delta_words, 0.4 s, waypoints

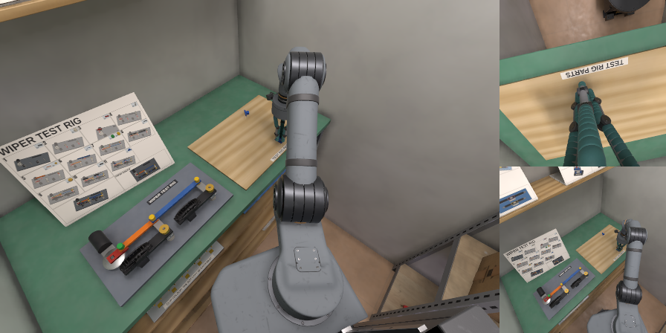R 133 695 693, 0 100 -1, -18 -1 -98, 13. Camera 732, 0 79 61, 100 0 0

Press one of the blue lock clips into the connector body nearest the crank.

R left 23 up 50 near 26 ccw 7 close 13
